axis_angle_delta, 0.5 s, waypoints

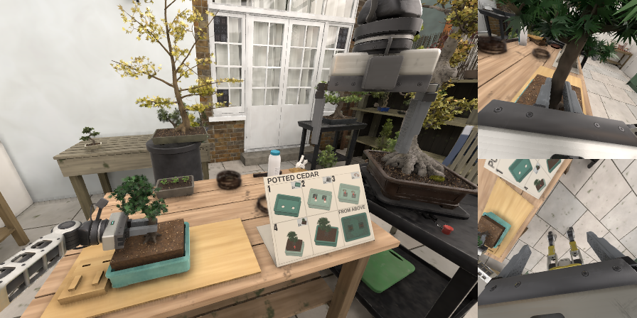R 455 -37 485, 0 0 -100, 0 -100 0, 110. L 443 451 153, 68 -72 -17, -72 -69 4, 22. Base. Camera 127 35 569, 86 34 -39, 37 -93 0

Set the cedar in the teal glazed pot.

right position: -0.1 -0.1 0.0
left position: 0.0 0.0 -0.8; rotation: -0.38 -0.93 0.00 0.1; gripper: 0.0
base: 0.0 0.0 0.0
